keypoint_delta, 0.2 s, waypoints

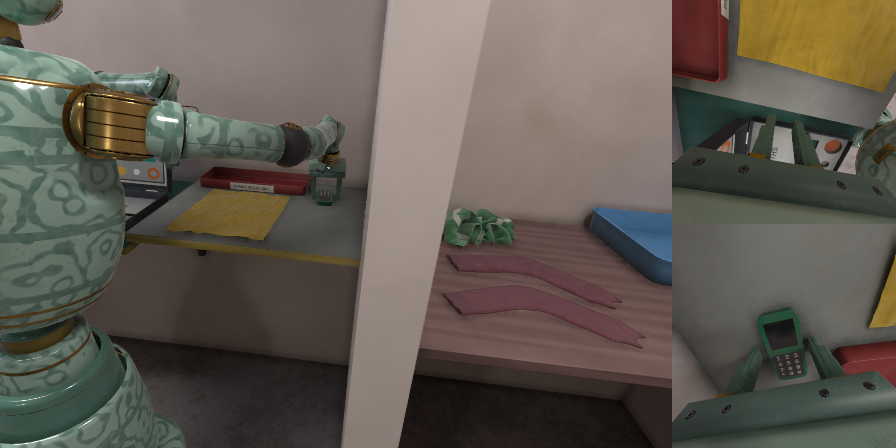R -6 422 1118, -1 99 16, -100 0 -4, 64. L -445 325 1041, 0 100 0, -10 0 -99, 24. Base. Camera 499, 3 42 91, 100 -7 0

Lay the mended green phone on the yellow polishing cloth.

R500500500494500500506500500 L500500500
